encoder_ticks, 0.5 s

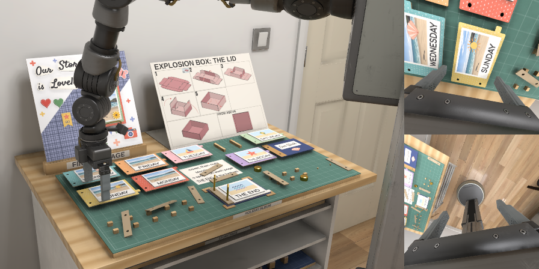R joints 158 7 -123 137 -27 33 -141, 304 -86 1318, 0 0 -100, 0 -100 0, 110. L joints 48 95 -130 81 -8 12 -135, 73 737 893, 0 0 -100, -64 -77 0, 110. Torso joints 918. Base. Camera -842 189 1448, 89 27 -37, 30 -95 3
3845,2130,647,3607,1742,2426,439,110,2596,3132,565,2973,1958,2186,512,110,918,0,0,2048

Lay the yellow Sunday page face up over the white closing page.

3845,2130,647,3607,1742,2426,439,110,2572,3086,525,2940,2024,2190,555,110,918,0,0,2048
